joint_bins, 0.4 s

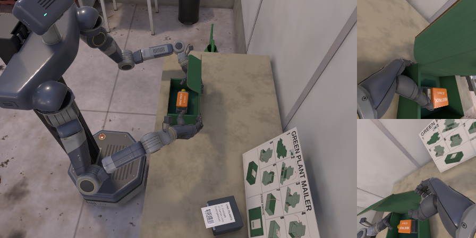R joints 55 40 -61 103 67 -53 64, 546 -86 202, 12 95 -28, 96 -18 -21, 50, tips 15 14 125, 21 79 125, 4 79 125, -12 80 122, -28 82 109. L joints 49 32 -37 71 76 -79 29, 541 197 47, -10 -96 -27, -88 -5 47, 96, tips 26 18 120, 24 -106 124, 6 -107 125, -10 -41 66, -21 -39 59. Torso joints 533. Base. Camera 536 -718 1119, -4 55 -83, 100 9 1

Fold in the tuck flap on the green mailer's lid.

100 147 149 56 202 133 7 168 128 123 128 128 134 128 128 134 128 128 134 128 129 132 129 128 128 128 128 128 128 128 249 128 128 128 128 128 128 128 128 128 128 128 128 128 128 128 128 128 128 128
